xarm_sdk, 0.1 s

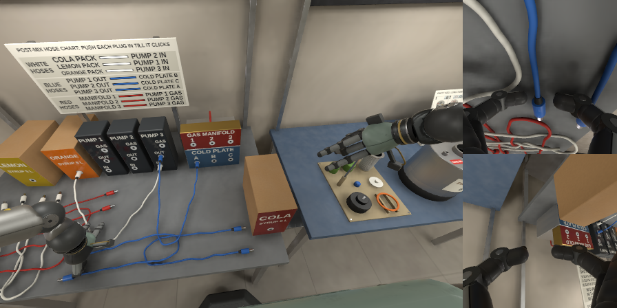R 491 -388 329, 54 38 -75, -57 82 0, 25, tips 0 -22 129, 23 102 130, 0 21 130, -23 101 131. L 373 473 4, 8 32 -94, -100 0 -8, 29, tips 0 25 129, 23 -102 129, 0 -22 130, -23 -102 129. Base. Camera 132 -11 737, 66 -9 -74, -13 -99 0
right.set_servo_cartesian([491.2, -387.7, 329.0, -179.8, 41.2, -144.8])
right.set_gripper_position(171)
right.move_thumb(0.0, -22.3, 128.8)
right.move_index(23.0, 101.6, 130.1)
right.move_middle(0.0, 20.8, 130.5)
right.move_ring(-23.0, 100.7, 130.9)
left.set_servo_cartesian([372.7, 472.9, 3.8, -175.1, 18.6, -88.2])
left.set_gripper_position(194)
left.move_thumb(0.0, 24.6, 128.5)
left.move_index(23.0, -102.2, 129.3)
left.move_middle(0.0, -21.9, 130.4)
left.move_ring(-23.0, -102.0, 129.4)
base.move(0.0, 0.0, 0.0)

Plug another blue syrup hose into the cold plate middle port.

right.set_servo_cartesian([491.1, -387.6, 329.1, -179.7, 41.2, -144.7])
right.set_gripper_position(172)
right.move_thumb(0.0, -22.1, 128.8)
right.move_index(23.0, 103.3, 128.5)
right.move_middle(0.0, 20.5, 131.2)
right.move_ring(-23.0, 102.9, 129.4)
left.set_servo_cartesian([372.4, 468.7, 4.1, -175.1, 18.6, -88.2])
left.move_thumb(0.0, 24.1, 128.6)
left.move_middle(0.0, -22.1, 130.3)
left.move_ring(-23.0, -102.5, 128.9)
base.move(0.0, -0.1, 0.0)
